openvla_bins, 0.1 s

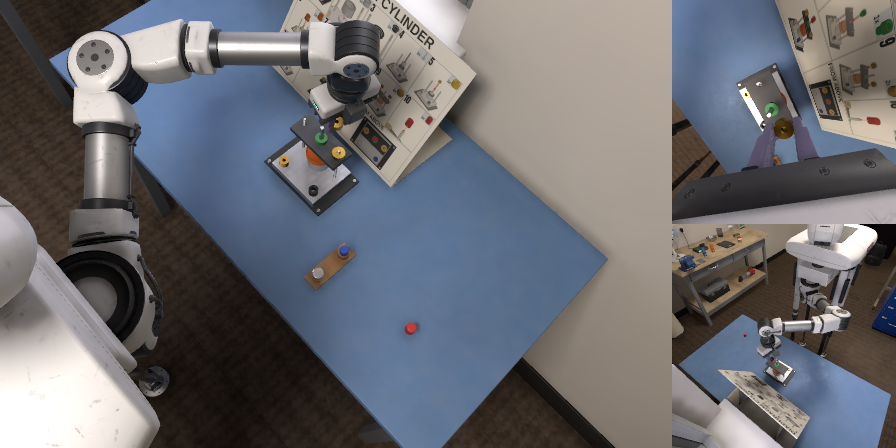R 1 -188 991, -13 28 95, 85 -46 25, 25. Base. Camera 1021, 8 -38 -92

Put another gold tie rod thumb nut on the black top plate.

115 119 130 129 123 116 45 128 128 128
